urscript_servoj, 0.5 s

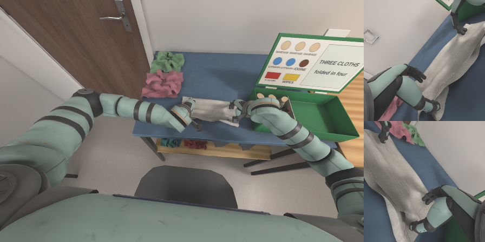R joints 28 49 -33 122 53 -89 72, 464 -203 833, 2 1 -100, 99 16 2, 54, tips 12 5 104, 18 72 105, 4 72 105. L joints 66 34 -81 117 40 -100 122, 453 4 841, 23 -5 -97, -95 19 -24, 59, tips 13 -4 104, 17 -75 105, 3 -76 105. Torso joints 235. Base. Head 6 54. Camera 133 6 1340, 46 6 -88, 10 -99 -1
servoj([0.4818, 0.8622, -0.5675, 2.1255, 0.9291, -1.5582, 1.2517]) # right
rq_move(83) # right
set_thumb([0.012, 0.005, 0.104]) # right
set_index([0.018, 0.072, 0.105]) # right
set_middle([0.004, 0.072, 0.105]) # right
servoj([1.1551, 0.5957, -1.4180, 2.0378, 0.6998, -1.7475, 2.1323]) # left
rq_move(67) # left
set_thumb([0.013, -0.004, 0.104]) # left
set_index([0.017, -0.075, 0.105]) # left
set_middle([0.003, -0.076, 0.105]) # left
set_torso([0.235])
set_base([0.000, 0.000, 0.0000])
set_head([0.1010, 0.9494])

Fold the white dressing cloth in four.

servoj([0.4687, 0.8670, -0.5672, 2.1367, 0.9208, -1.5548, 1.2546]) # right
rq_move(69) # right
set_thumb([0.012, 0.002, 0.105]) # right
set_index([0.018, 0.073, 0.105]) # right
set_middle([0.004, 0.073, 0.105]) # right
servoj([1.1463, 0.6454, -1.4196, 2.0573, 0.6800, -1.7070, 2.1130]) # left
rq_move(66) # left
set_thumb([0.013, -0.003, 0.104]) # left
set_base([0.000, 0.000, 0.0001])
